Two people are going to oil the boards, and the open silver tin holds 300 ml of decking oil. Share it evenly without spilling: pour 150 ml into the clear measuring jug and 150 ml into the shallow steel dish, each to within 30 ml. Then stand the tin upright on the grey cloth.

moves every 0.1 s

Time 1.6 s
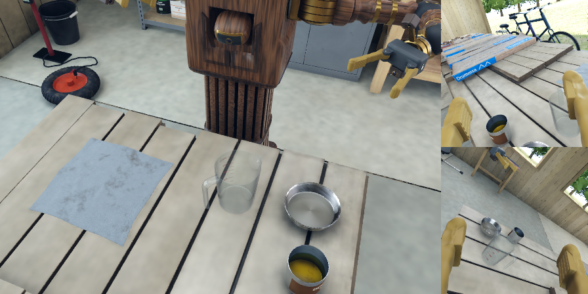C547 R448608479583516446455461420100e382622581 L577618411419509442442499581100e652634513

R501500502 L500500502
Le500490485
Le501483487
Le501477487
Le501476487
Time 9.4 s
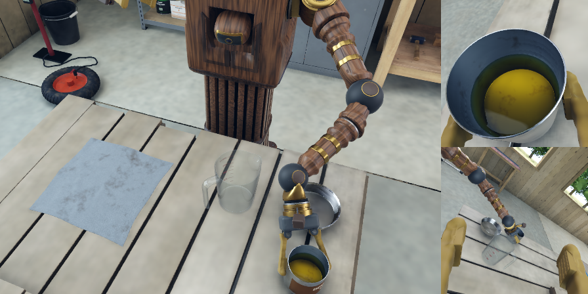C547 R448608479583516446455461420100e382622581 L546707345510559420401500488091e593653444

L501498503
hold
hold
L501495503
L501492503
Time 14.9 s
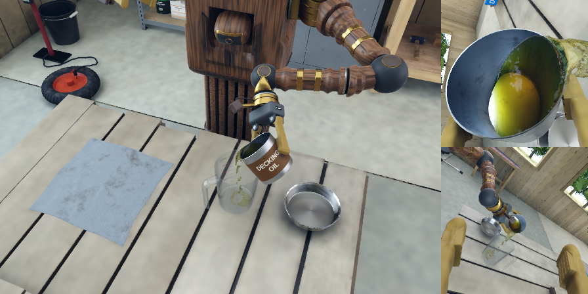C547 R448608479583516446455461420100e382622581 L525664395499539408443576532091e601633442

L500498502497500495500
L500498502497500495500
L500498502497500495500
L499497502497500494500
L499497502497500494500
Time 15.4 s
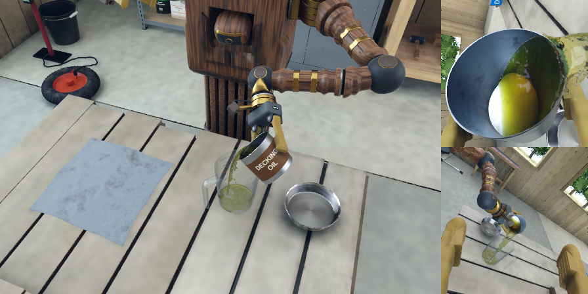C547 R448608479583516446455461420100e382622581 L525663395502534406450582528091e599632441

L499497503497500494500
L499497503497500495500
L500497503496500495500
L499497502497500496500
L499498502497500496500
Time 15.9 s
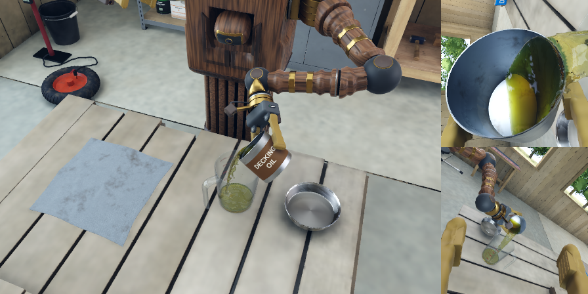C547 R448608479583516446455461420100e382622581 L525663395505529404457587524091e596632440

L499498502498500497500
hold
hold
hold
hold
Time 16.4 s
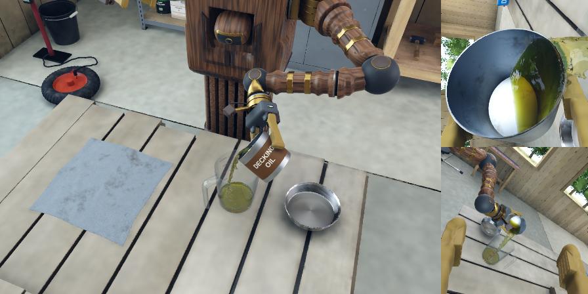C547 R448608479583516446455461420100e382622581 L524662395505528404459588523091e595632440

hold
hold
L501499502501500502500
L502500501503500505500
L502501501505500509500
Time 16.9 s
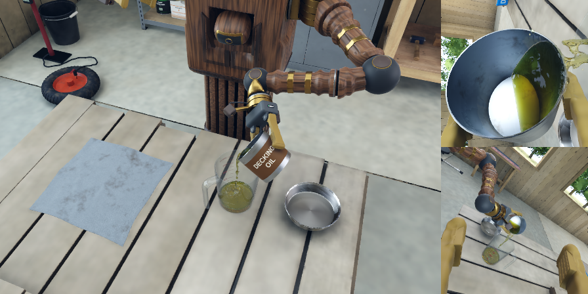C547 R447608479583516446455461420100e382622581 L524662395505529404457587524091e596632440

L503501501507500513500e509507504
L502501501509500516500
L502500501510500519500
L501500502510500520500
L500499502511500520500
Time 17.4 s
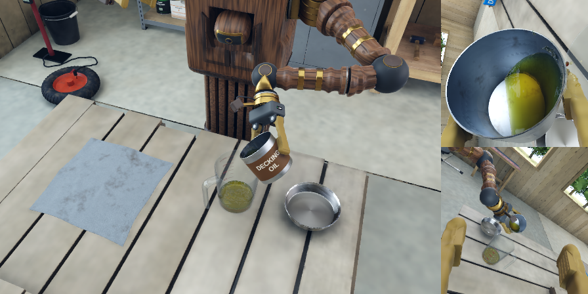C547 R448608479583516446455461420100e382622581 L525663395497542409439571535091e603633443

L499499503510500519500
L499499503509500517500
L499500503507500515500
L499499502506500511500
L499500502504500507500
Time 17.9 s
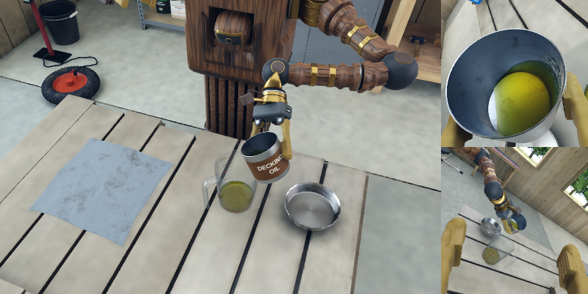C547 R448608479583516446455461420100e382622581 L525664395485551415424549543091e609633446

hold
hold
hold
hold
hold
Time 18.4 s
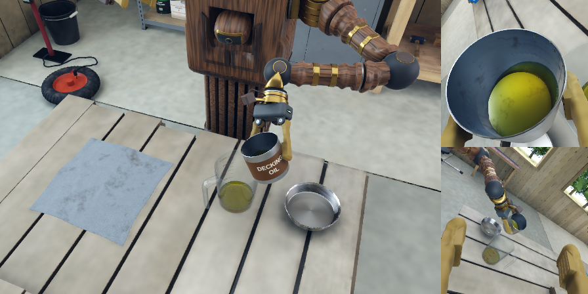C547 R448608479583516446455461420100e382622581 L524664395484552416423546544091e610633446

hold
hold
hold
hold
hold
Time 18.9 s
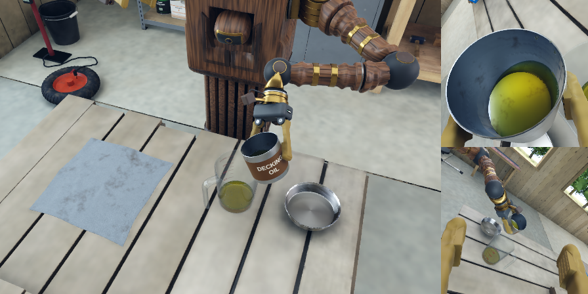C547 R448608479583516446455461420100e382622581 L524664395484552416423546544091e610633446

hold
hold
hold
hold
hold
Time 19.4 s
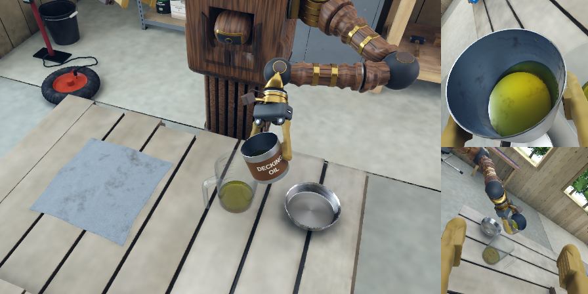C547 R448608479583516446455461420100e382622581 L524664395484552416423546544091e610633446

hold
hold
L504497501
L508496501
L516494499499500499500
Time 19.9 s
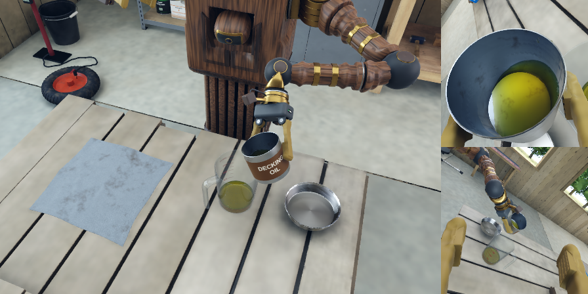C547 R447608479583516446455461420100e382622581 L525663395484552416423546544091e611633446

L523494498498499497500
L532497496498499496500
L538502495497498495500e521504514
L545508493497498494500
L550515492496498493500
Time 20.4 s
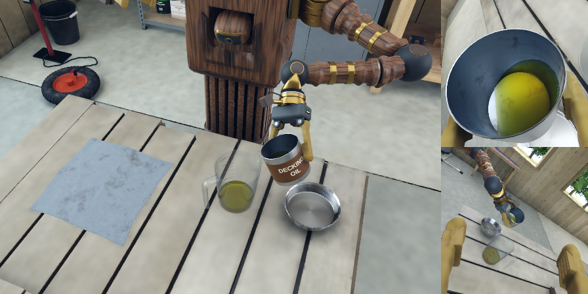C547 R448608479583516446455461420100e382622581 L538664393488550414425552541091e621632453

L552523492496498493500
L553529492496498493500
L553534493497497493500
L552535492497497493500
L548534493497498493500
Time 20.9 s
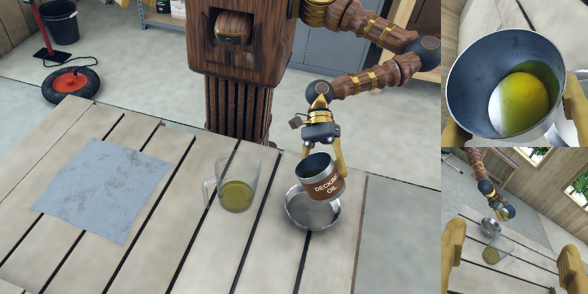C547 R448608479583516446455461419100e382622581 L558674388495547412429560536091e633633465

L543531494497498494500
L535526496497499495500
L529520497498498496500
L521514498498499497500
L514509500499499498500
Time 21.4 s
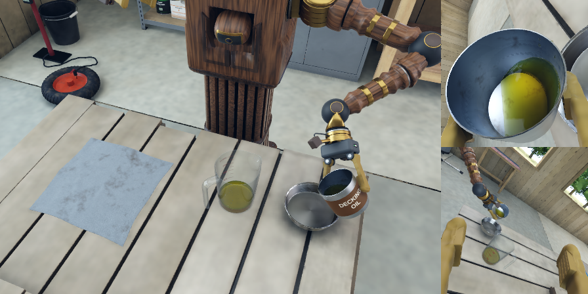C547 R448608479583516446455461420100e382622581 L574686385501543410433567532091e637634470

L507505501
L503501501
hold
hold
hold
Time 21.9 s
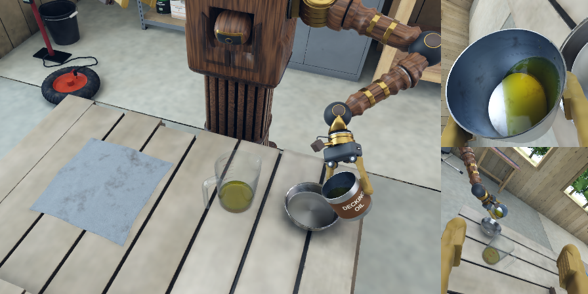C547 R448608479583516446455461420100e382622581 L577689385502543410434568531091e638634471

hold
hold
hold
hold
hold
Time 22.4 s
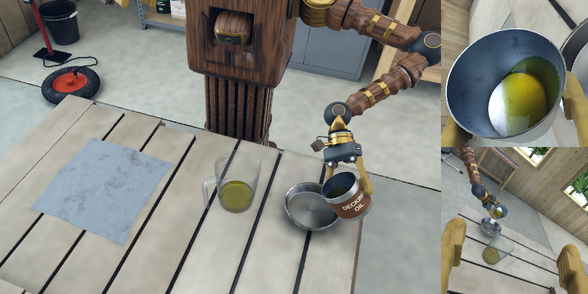C547 R448608479583516446455461420100e382622581 L577688385502543410434568531091e638634471

L501499502499500499500
L501499502499500498500
L500499502498500496500
L500498502497500495500
L500498502496500493500
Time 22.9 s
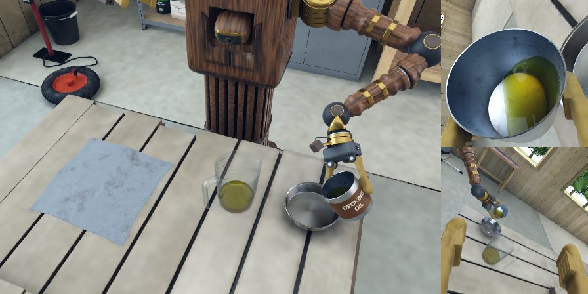C547 R448608479583516446455461420100e382622581 L577688385503541409436571530091e637634470

L500498502496500491500
L500499502496500491500
L500499502496500491500
L500499502496500492500
L499499502497500493500
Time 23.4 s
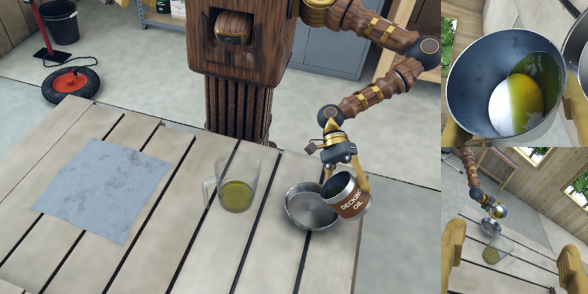C547 R448608479583516446455461420100e382622581 L576688385508536407445579526091e635636468

L500499502497500494500e489511489
L500499502497500494500
L500499502497500494500
L499499502497500494500
L499499502497500494500
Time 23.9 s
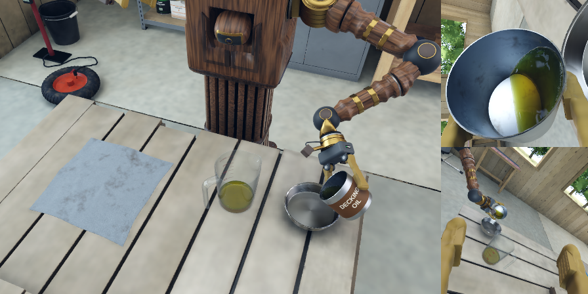C547 R448608479583516446455461420100e382622581 L576688385511530405453586522091e634638467

L499498502497500494500
L499498502497500494500
L499497502497500494500
L499498502497500494500
L499498502498500494500
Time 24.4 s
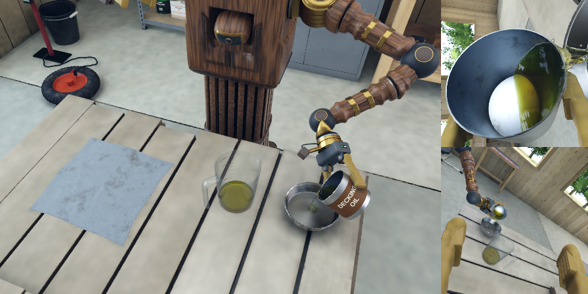C547 R448608479583516446455461420100e382622581 L575688385513526404460590518091e632640465

L499498502497500494500
L498498503497500494500
L498498503497500494500
L498498503497500493500
L498498503497500493500
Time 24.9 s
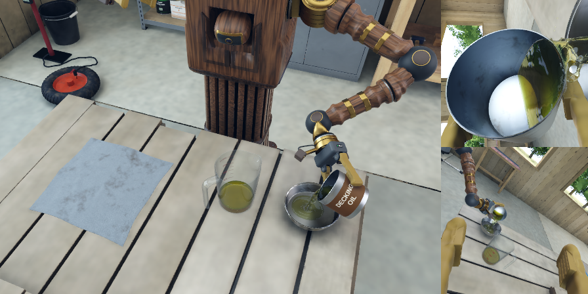C547 R448608479583516446455461420100e382622581 L574687386516520403469594514091e630641463

L497498503496500493500
L496498503496500492500
L497498503496500492500
L497498503496500491500
L497498503496500491500
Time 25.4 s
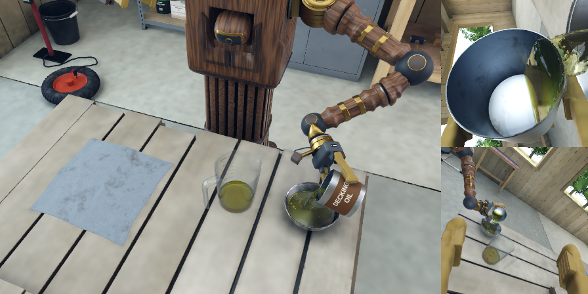C547 R448608479583516446455461420100e382622581 L573687387518513402480598509091e628643461

L496498504496500491500
L496498504495500490500
L495498504495500489500
L494499504494500488500
L494499504494500488500
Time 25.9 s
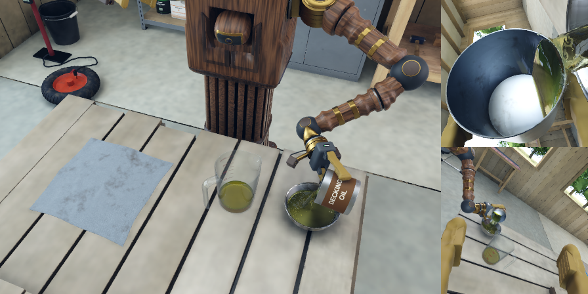C547 R448608479583516446455461420100e382622581 L571687388519503402496600502091e624645459

L493499505494500487500
L493499505494500487500
L493499505494500487500
L494499504495500489500
L495499504496500491500
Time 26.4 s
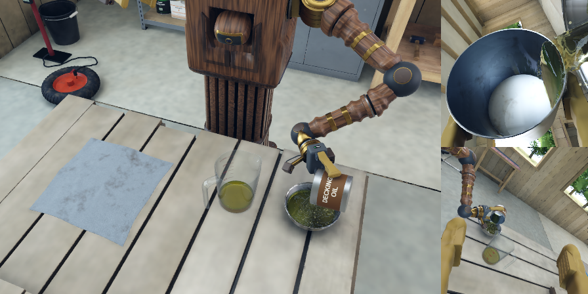C547 R448608479583516446455461420100e382622581 L568687389518491402514599493091e620648456

L497498503497500493500
hold
L499499502
L500499502499500499500
hold
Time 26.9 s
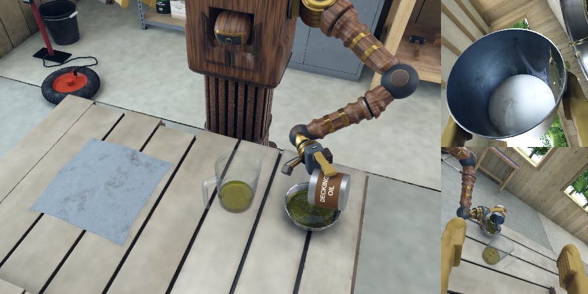C547 R448608479583516446455461420100e382622581 L567686390518487402520598491091e618649455

L500499501
L500499501
hold
hold
hold
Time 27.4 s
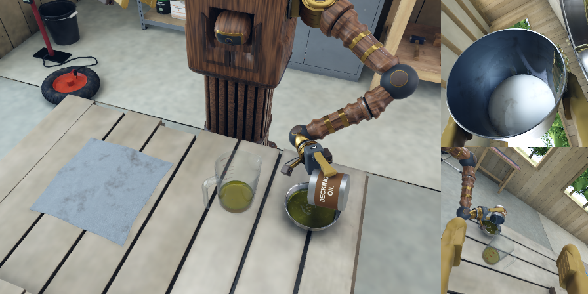C547 R448608479583516446455461420100e382622581 L567686390518487402521597490091e618649455

hold
hold
hold
hold
hold
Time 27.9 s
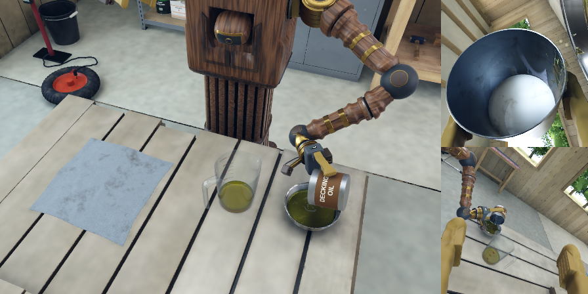C547 R448608479583516446455461420100e382622581 L567686390518487402521597490091e618649455

hold
hold
hold
hold
hold
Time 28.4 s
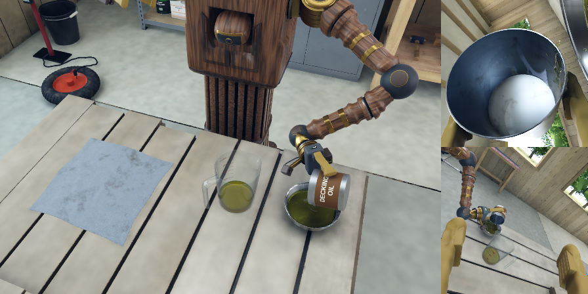C547 R448608479583516446455461420100e382622581 L567686390518487402521597490091e618649455

hold
hold
hold
hold
hold
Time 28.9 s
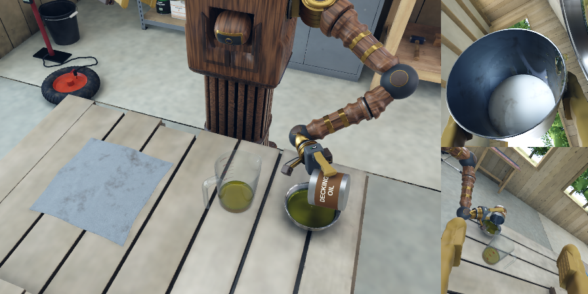C547 R448608479583516446455461420100e382622581 L567686390518487402521597490091e618649455

hold
hold
hold
hold
L501499501501500501500
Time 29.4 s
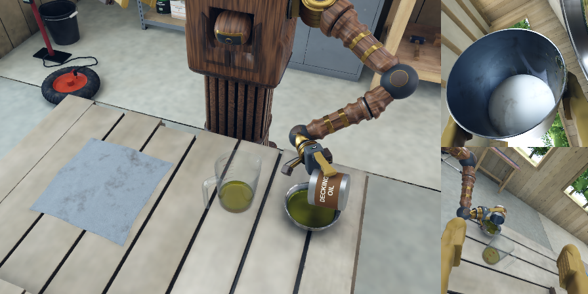C547 R448608479583516446455461420100e382622581 L567686390518487402521597490091e618649455

L502499501501500503500
L504499500503500506500
L506499499504500509500
L507499498506500512500
L509500497507500515500e506497504
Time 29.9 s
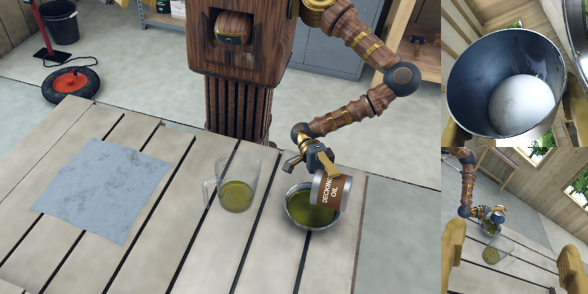C547 R448608479583516446455461420100e382622581 L568686389519493402511599495091e620647456

L510500497508500518500
L511501497509500521500
L511500497509500522500
L510500497510500522500
L508499498510501521500
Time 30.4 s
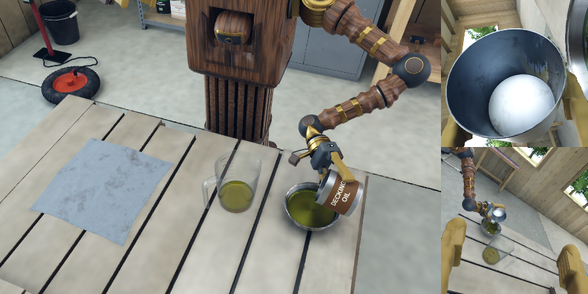C547 R448608479583516446455461420100e382622581 L573687387518512402482598508091e627643461

L504498499510501521500
L497493501509501519500
L488487502509502517500
L477479505509503515500
L468472507508504513500
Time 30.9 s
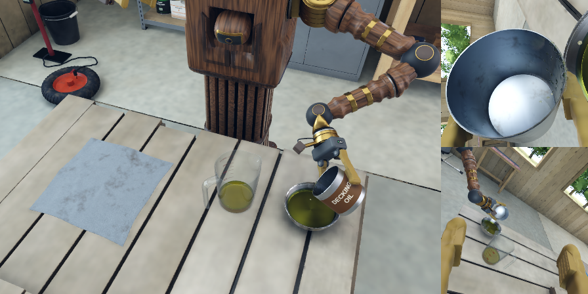C547 R448608479583516446455461420100e382622581 L571685386511528405458588521091e632638464

L459465510508505511500
L452461511508505510500e479495477
L447458512508506509500e474495473
L446458513507506509500
L444461514507506509500
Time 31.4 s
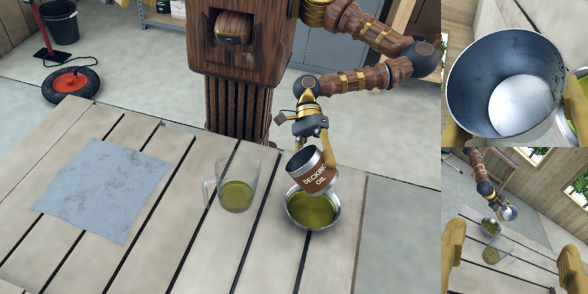C547 R448608479583516446455461420100e382622581 L553670390499541409447577535091e626634458

L442466514507506509500
L439474515507506508500
L437480515507506508500e450499468
L434488516507506508500
L432493516508506509500
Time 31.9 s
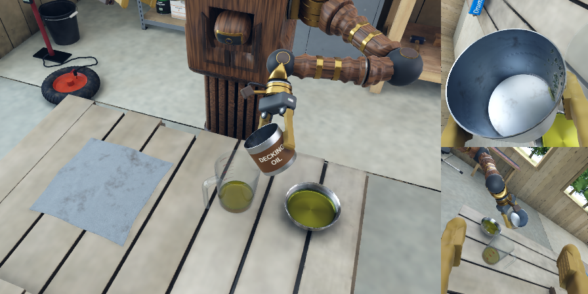C547 R448608479583516446455461420100e382622581 L524657397485551415441565549091e609631445

L431498516508506509500
L431498517507506509500
L431499517507506509500e442510485
L430499518507506509500
L430500517508506509500
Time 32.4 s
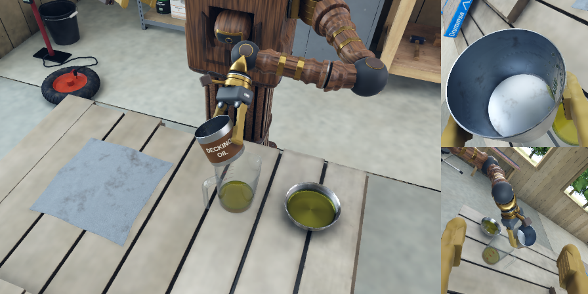C547 R447608479583516446455461420100e382622581 L495657403471557423439551561091e585632438

L430500517507507509500
L432503517507507509500
L434506517507507509500
L437512516507506509500e452518505
L439519515507506509500
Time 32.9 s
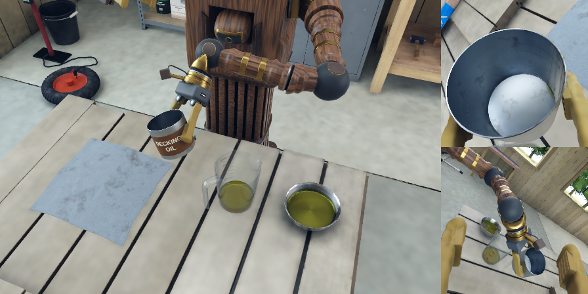C547 R447608479583516446455461420100e382622581 L466659410458561433439536571091e563634437

L443528514507506510500
L447536514507506510500
L450543513507506509500
L452548513507506509500
L453551512508507509500
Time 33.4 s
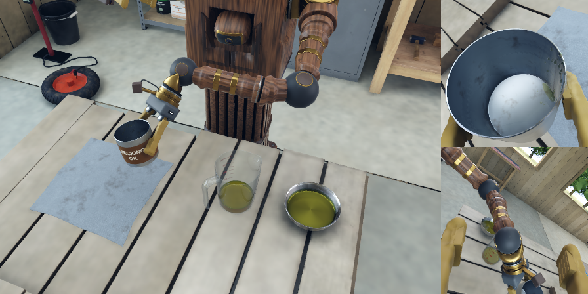C547 R448608479583516446455461420100e382622581 L442674416445562444442519579091e548645442

L455551512507507509500
L459549511507506508500e469531524
L463547511506505507500
L470543510505504506500
L477538508503504505500
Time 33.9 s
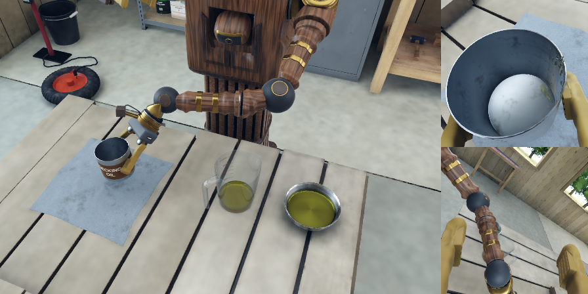C547 R447608479583516446455461420100e382622581 L424695420434560456447504585091e536657451

L486531506502503504500
L493526504
L499520503
L501514503
L502509503
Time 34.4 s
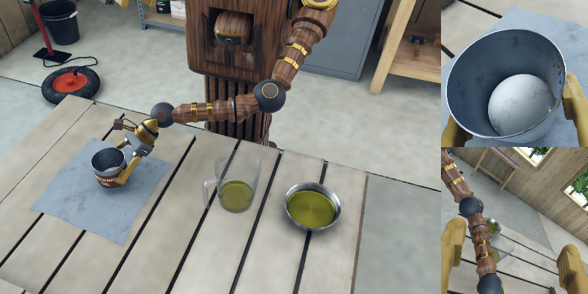C547 R447608479583516446455461420100e382622581 L419705421430559459449501586091e533662456

L502505503
hold
hold
hold
hold
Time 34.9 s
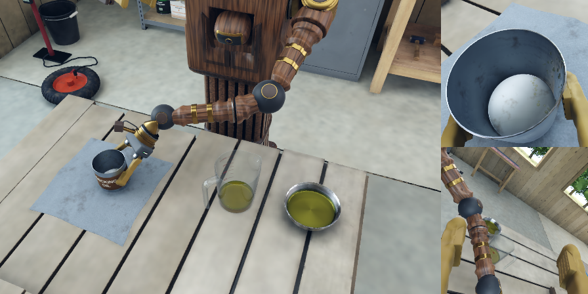C547 R447608479583516446455461420100e382622581 L419707421431559458449501586091e532662457

L502500503501500500500
hold
hold
L502499503500500500510
hold
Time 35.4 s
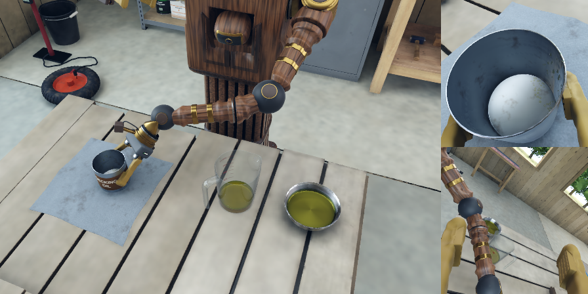C547 R447608479583516446455461420100e382622581 L419707421431559459449500586094e532662457

hold
hold
L503499503
L505497504
L508494506
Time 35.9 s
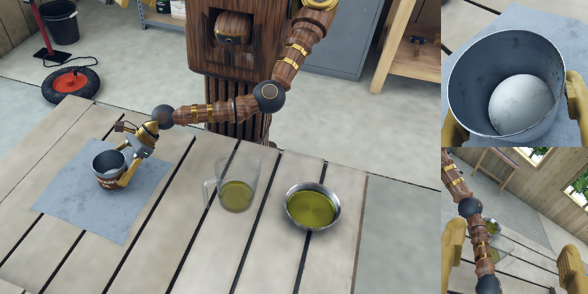C547 R447608479583516446455461420100e382622581 L419707421430559459449500586100e533662456

L513489509
L518483512
L523476515
L525468516
L524460517
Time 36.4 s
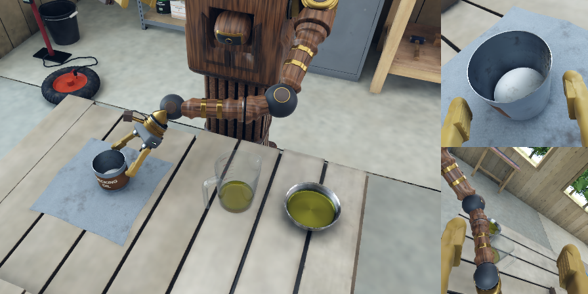C547 R447608479583516446455461420100e382622581 L426701425430559459449500586100e541662451

L521455515e515486487
L517454513
L513457510
L510467508
L506477505
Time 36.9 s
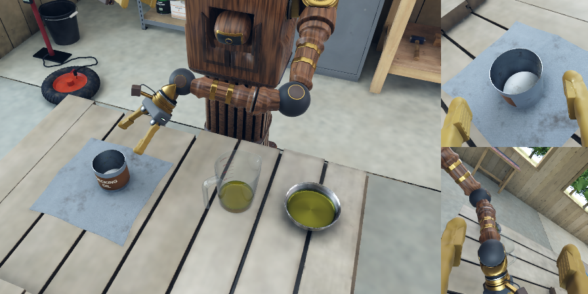C547 R448608479583516446455461420100e382622581 L434681430430559459449500586100e547655446

L504489504
hold
L501499502
hold
hold
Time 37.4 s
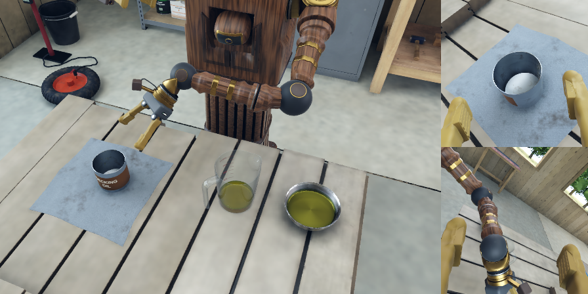C547 R447608479583516446455461420100e382622581 L435679430431559459449500586100e548654445

hold
hold
hold
hold
hold
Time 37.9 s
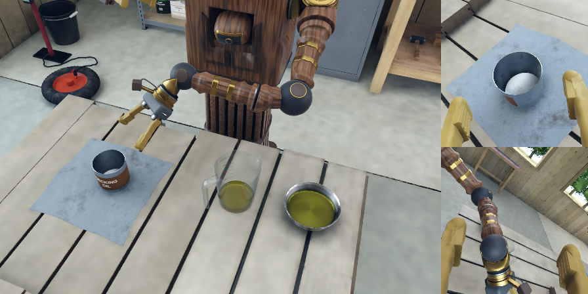C547 R447608479583516446455461420100e382622581 L434679430431559459449500586100e548654445

hold
hold
hold
hold
hold
